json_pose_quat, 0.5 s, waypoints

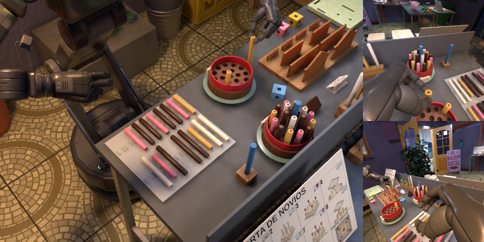R 411 -247 1157, -15 78 -61, 88 39 28, 24, tips 15 27 124, 23 66 126, 7 66 125, -10 40 66, -21 39 60. L 516 277 1048, -6 -63 -77, -100 7 2, 4, tips 15 -30 124, 16 -55 125, 6 -45 63, -10 -43 56, -21 -40 52. Base. Camera 1104 -602 1932, -45 42 -79, 68 73 0
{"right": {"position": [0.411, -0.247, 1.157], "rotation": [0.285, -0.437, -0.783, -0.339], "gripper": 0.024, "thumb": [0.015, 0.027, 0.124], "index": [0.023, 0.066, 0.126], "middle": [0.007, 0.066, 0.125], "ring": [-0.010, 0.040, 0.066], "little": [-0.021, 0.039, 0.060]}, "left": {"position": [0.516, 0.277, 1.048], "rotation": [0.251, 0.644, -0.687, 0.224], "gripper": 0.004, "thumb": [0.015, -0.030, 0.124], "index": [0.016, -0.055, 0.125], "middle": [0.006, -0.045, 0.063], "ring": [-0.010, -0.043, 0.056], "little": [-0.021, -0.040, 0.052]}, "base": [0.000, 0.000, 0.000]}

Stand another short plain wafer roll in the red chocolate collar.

{"right": {"rotation": [0.284, -0.437, -0.783, -0.339], "middle": [0.007, 0.065, 0.125]}, "left": {"position": [0.518, 0.278, 0.980], "rotation": [0.264, 0.647, -0.682, 0.214], "gripper": 0.000, "thumb": [0.016, -0.041, 0.121], "index": [0.018, -0.045, 0.121], "ring": [-0.011, -0.042, 0.056]}}
